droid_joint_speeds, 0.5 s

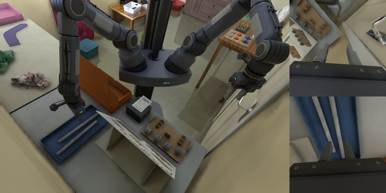R joints 37 37 -2 106 -33 28 -138, 375 -440 112, 1 -1 -100, -79 -61 0, 28. L joints 3 18 10 89 -23 77 12, 462 249 403, 0 0 -100, 0 100 0, 46. Torso joints 585. Base. Camera 857 -229 868, -63 16 -76, 9 99 13

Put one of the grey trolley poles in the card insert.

[0.09, 0.09, 0.07, -0.10, -0.01, 0.05, -0.18, 0.75, 0.00, 0.00, 0.00, 0.00, 0.00, 0.00, 0.00, 0.58, 0.000, 0.000, 0.000, 0.000]
